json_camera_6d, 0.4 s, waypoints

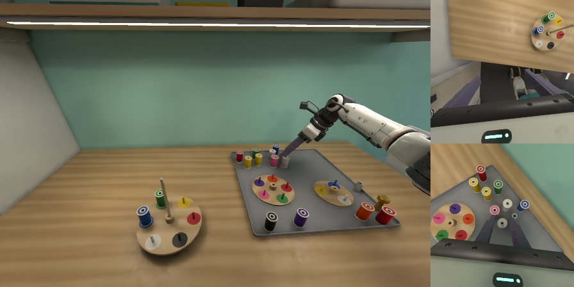R 315 34 711, -36 61 71, 65 -38 66, 42. L -355 101 174, 0 87 50, 94 -17 29, 128. Base. Head -20 30. Camera 471, 0 -87 -50
{"right": {"position": [0.315, 0.034, 0.711], "rotation": [-0.668, -0.695, 0.265, 0.653, -0.377, 0.657], "gripper": 0.042}, "left": {"position": [-0.355, 0.101, 0.174], "rotation": [-0.340, -0.470, 0.814, 0.940, -0.171, 0.294], "gripper": 0.128}, "base": [0.000, 0.000, 0.000], "head": [-0.346, 0.523]}

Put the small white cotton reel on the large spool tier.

{"right": {"position": [0.317, 0.073, 0.736], "rotation": [-0.668, -0.694, 0.267, 0.656, -0.380, 0.652], "gripper": 0.042}, "left": {"position": [-0.355, 0.101, 0.174], "rotation": [-0.340, -0.470, 0.815, 0.940, -0.171, 0.294], "gripper": 0.128}, "base": [0.000, 0.000, 0.000], "head": [-0.344, 0.524]}
